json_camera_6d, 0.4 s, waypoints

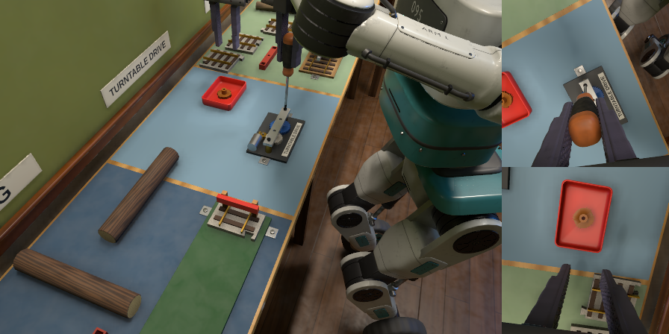R -65 -344 1038, 2 68 73, -93 -26 26, 40. L 87 -249 862, 2 68 73, 77 46 -45, 29. Base. Camera 1455, -2 -68 -73
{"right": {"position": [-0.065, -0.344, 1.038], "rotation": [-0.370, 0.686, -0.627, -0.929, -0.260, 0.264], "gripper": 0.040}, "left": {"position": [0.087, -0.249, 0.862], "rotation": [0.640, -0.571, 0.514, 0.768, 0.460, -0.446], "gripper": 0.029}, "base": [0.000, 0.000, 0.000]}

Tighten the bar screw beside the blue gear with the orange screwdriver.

{"right": {"position": [-0.065, -0.344, 1.038], "rotation": [-0.370, 0.686, -0.627, -0.929, -0.259, 0.264], "gripper": 0.040}, "left": {"position": [0.086, -0.246, 0.864], "rotation": [0.998, 0.033, -0.051, -0.059, 0.736, -0.674], "gripper": 0.000}, "base": [0.000, 0.000, 0.001]}
